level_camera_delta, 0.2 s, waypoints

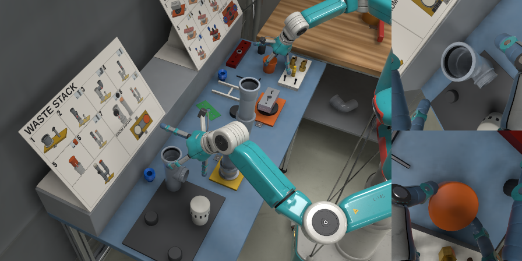R 307 1093 1341, -28 93 22, 62 0 79, 51, tips 0 -36 123, 91 0 113, 0 28 123, -91 0 113. L -41 937 743, -60 71 38, 53 -1 85, 108, tips 0 61 123, 92 0 112, 0 -61 123, -96 0 108. Base. Camera 1149, 0 75 66, 100 0 0

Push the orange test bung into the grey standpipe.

R499480500501500500485t500538479i495500503m500454462r505500503 L501499500500500500501t500500500i503500497m500499500r500500500 B500500500
